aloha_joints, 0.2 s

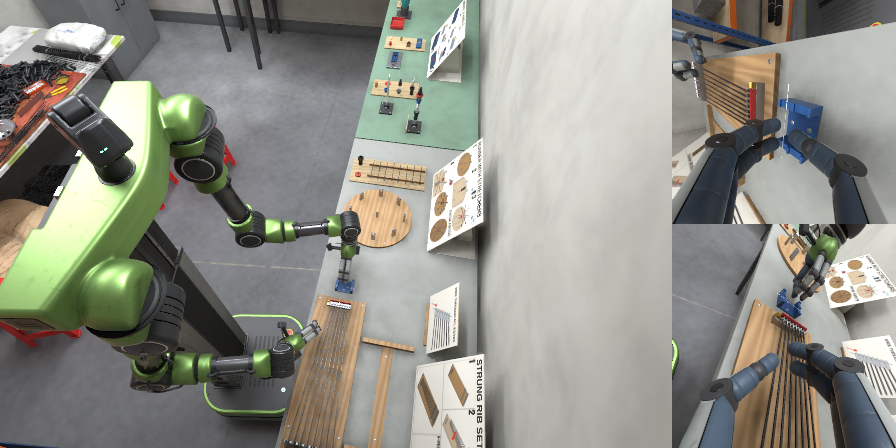R joints -7 -28 112 33 -85 -26, 338 -40 890, 51 70 -50, 70 -1 71, 10, tips 0 -14 145, 12 13 146, -12 13 147. L joints 8 2 88 6 -91 -109, 446 165 850, -13 -71 -69, 13 68 -72, 8, tips 0 13 145, 12 -12 146, -12 -12 146. Torso joints 729. Base. Camera 474 -470 2178, -4 55 -83, 100 2 -3
[0.140, 0.026, 1.535, 0.100, -1.593, -1.898, 0.06, 0.000, 0.013, 0.145, 0.012, -0.012, 0.146, -0.012, -0.012, 0.146, -0.127, -0.490, 1.963, 0.579, -1.478, -0.460, 0.08, 0.000, -0.014, 0.145, 0.012, 0.013, 0.146, -0.012, 0.013, 0.147, 0.729, 0.000, 0.000, 0.000]

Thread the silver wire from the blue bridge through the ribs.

[0.130, 0.024, 1.527, 0.101, -1.582, -1.890, 0.07, 0.000, 0.014, 0.146, 0.012, -0.012, 0.146, -0.012, -0.012, 0.146, -0.126, -0.490, 1.963, 0.579, -1.479, -0.460, 0.08, 0.000, -0.014, 0.146, 0.012, 0.013, 0.146, -0.012, 0.013, 0.146, 0.729, 0.000, 0.000, 0.000]
